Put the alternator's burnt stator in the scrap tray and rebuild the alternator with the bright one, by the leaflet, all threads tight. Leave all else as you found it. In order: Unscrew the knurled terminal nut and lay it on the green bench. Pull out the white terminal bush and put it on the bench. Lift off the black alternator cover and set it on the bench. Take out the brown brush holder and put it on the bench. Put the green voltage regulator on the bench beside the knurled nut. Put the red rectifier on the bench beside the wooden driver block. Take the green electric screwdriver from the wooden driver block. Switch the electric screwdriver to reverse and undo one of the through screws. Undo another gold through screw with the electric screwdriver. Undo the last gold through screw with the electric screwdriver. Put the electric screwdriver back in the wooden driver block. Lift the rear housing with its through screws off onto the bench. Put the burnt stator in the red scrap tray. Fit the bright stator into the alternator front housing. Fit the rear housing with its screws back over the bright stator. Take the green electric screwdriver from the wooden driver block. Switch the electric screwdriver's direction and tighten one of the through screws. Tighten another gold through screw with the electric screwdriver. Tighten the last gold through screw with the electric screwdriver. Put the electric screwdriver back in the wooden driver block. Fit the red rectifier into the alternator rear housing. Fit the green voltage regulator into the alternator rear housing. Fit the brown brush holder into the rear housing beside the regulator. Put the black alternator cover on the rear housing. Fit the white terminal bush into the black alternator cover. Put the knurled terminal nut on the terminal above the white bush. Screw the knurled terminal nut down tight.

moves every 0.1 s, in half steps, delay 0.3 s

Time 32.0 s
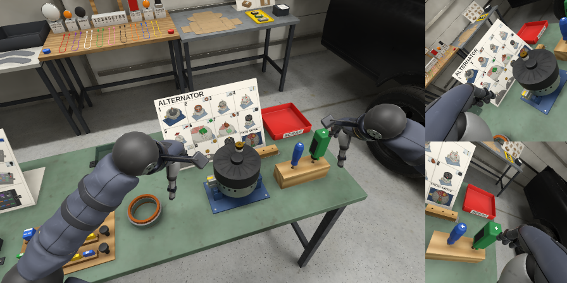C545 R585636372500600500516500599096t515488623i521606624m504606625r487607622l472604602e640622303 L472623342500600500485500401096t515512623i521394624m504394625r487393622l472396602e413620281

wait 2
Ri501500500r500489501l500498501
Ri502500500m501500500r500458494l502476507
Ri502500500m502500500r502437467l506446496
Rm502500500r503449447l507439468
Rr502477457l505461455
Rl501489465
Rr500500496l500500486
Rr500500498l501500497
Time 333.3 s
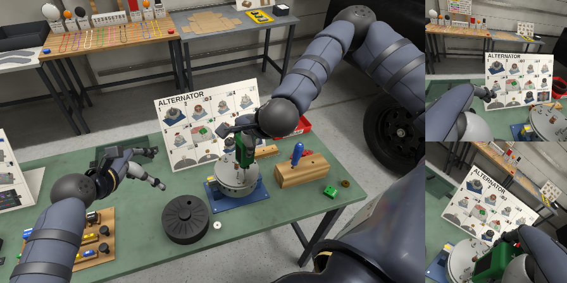C545 R515622363497600503476496597036t509522623i523571625m506575626r487565621l472568609e577559394 L457625349566571525536500407096t515512623i524394624m506394625r490460566l478461559e442592235

hold
hold
hold
hold
hold
hold
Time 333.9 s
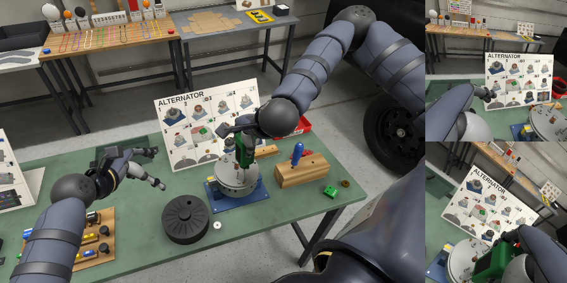C545 R515622363497600503476496597036t510522623i523571625m506575626r487565621l472568609e577559394 L457625349566571525536500407096t515512623i524394624m506394625r490460566l478461559e442592235

hold
hold
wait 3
R502508501499492498500
R504496501499484498500
R502486501499480498500
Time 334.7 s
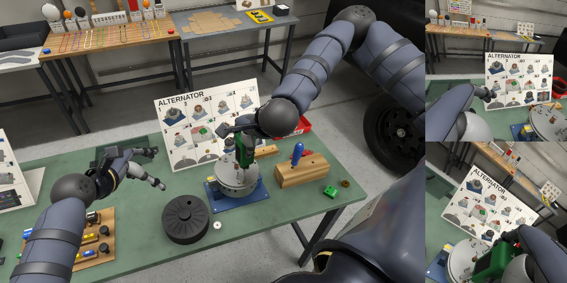C545 R515622363497600503476496597036t511522623i523571625m505575626r487565621l472568609e577559394 L457625349566571525536500407096t515512623i524394624m506394625r490460566l478461559e442592235

R502474499500480500500
R503470497501482502500r501498500
R503474497500484500500
R501484498500490500500
R500494500t506539485r501501500
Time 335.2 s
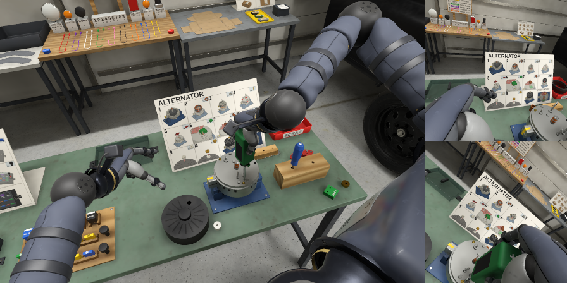C545 R515618363497600502460497592036t512523623i523572626m505575626r487564621l472568609e582557396 L457626350566571525536500407096t515512623i524394624m506394625r490460566l478461559e442592235

hold
hold
Rm499484495r501499499
hold
R502490499t506538485r501497499
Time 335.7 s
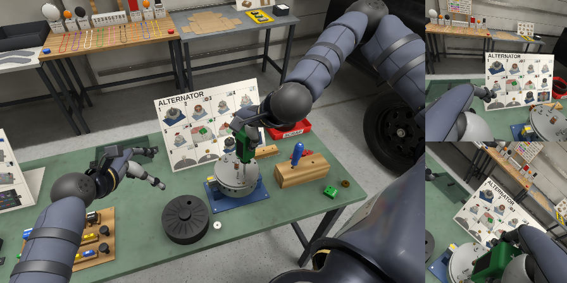C545 R515616362497600502456497590036t511523623i523572626m505576626r487565622l472568609e583556396 L457626350566571525536500407096t515512623i524394624m506394625r490460566l478461559e442592235

R500474500
R492460509
R482452524e513478496
R467464545e513486501
R452486566e506504505
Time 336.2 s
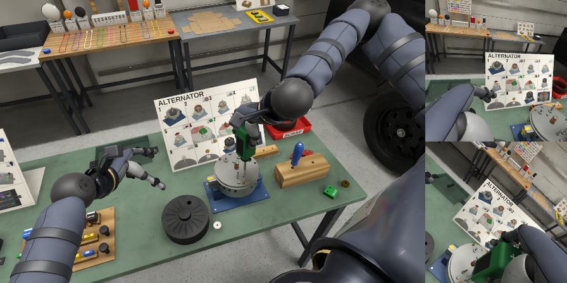C545 R515612363497600502456497590036t511523623i523572626m505575626r487565621l472568609e584554396 L457626349566571525536500407096t515512623i524394624m506394625r490460566l478461559e442592235

R445504576e500516506
R442508581e493520504
R449516569e488522503
R464534548501502502500e487526504
R481540526e488526503
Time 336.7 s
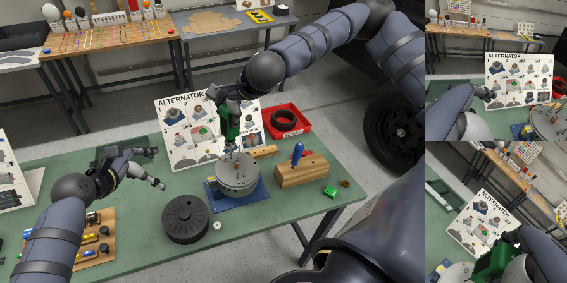C545 R502608381498600501456498590036t511523623i523572626m505575626r487565621l472568609e585555397 L457626349566571525536500407096t515512623i524394624m506394625r490460566l478461559e442592235

R493538510e492520502
R500526500
hold
hold
Rt505538485
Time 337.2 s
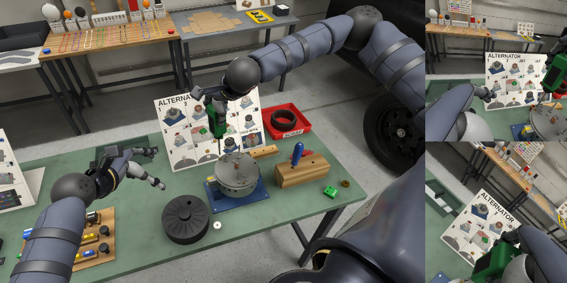C545 R497618388497600501457497590036t511523623i523572626m505575626r487565621l472568609e583561397 L457626349566571525536500407096t515512623i524394624m506394625r490460566l478461559e442592235

hold
R502502499498500501500
R505508503497500503500
R507512502497500503500
R506516500
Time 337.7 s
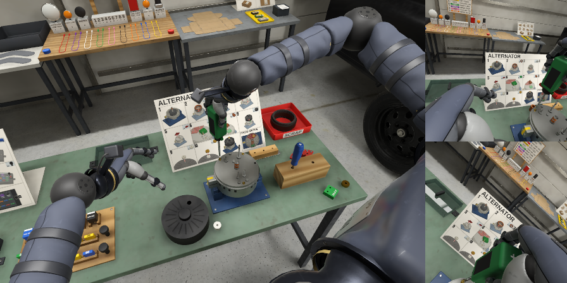C545 R497618388497600501457498590036t510523623i523572626m505575626r487565622l472568609e583561398 L457626349566571525536500407096t515512623i524394624m506394625r490460566l478461559e442592235

R502518499
R500518500
R501520498
R502520499
hold
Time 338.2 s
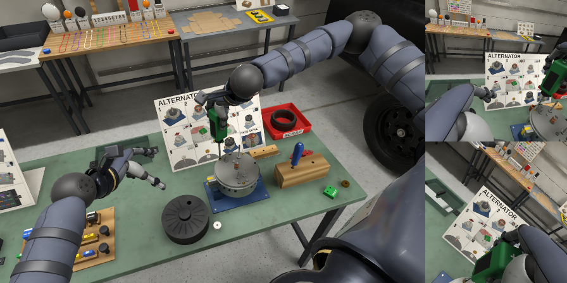C545 R497621388494600500457497590036t510523623i523572626m505575626r487565621l472568609e584563399 L457625349566571525536500407096t515512623i524394624m506394625r490460566l478461559e442592235

hold
R502520501
hold
R502520501498500499500
R501520502
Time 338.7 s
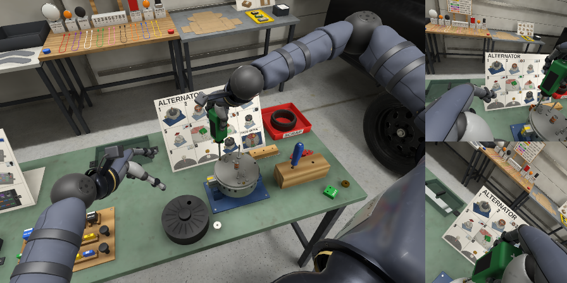C545 R497621388494600501457497590035t510523623i523572626m505575626r487565621l472568609e584564399 L457626349566571525536500407096t515512623i524394624m506394625r490460566l478461559e442592235

hold
hold
R502520499
R502520499
hold
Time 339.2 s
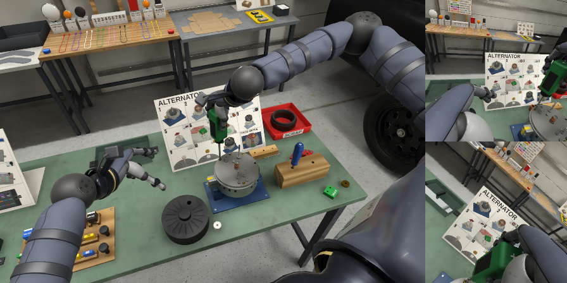C545 R497621388494600500457497590035t510523623i523572626m505575626r487565621l472568609e584564399 L457625349566571525536500407096t515512623i524394624m506394625r490460566l478461559e442592235

R501520502
hold
hold
R502520499
Rt505538486r501496499
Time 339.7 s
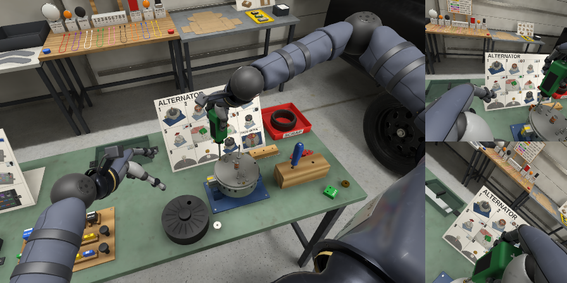C545 R497622388494600500457497590035t510523623i523572626m505575626r487565621l472568609e584564399 L457625349566571525536500407096t515512623i524394624m506394625r490460566l478461559e442592235

R502520501
hold
hold
hold
hold
